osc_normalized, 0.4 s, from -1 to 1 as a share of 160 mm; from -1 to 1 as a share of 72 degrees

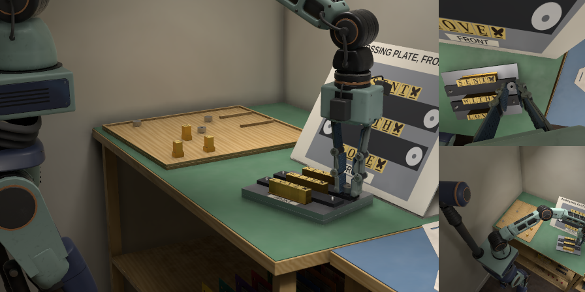R 498 -458 51, 0 0 -100, 41 -91 0, 20. Base. Camera -292 -1476 498, 44 85 -28, 89 -46 -2

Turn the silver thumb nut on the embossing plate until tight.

[0.002, 0.001, -0.001, 0.000, 0.001, -0.716, 0.99, 0.000, 0.000, 0.000]
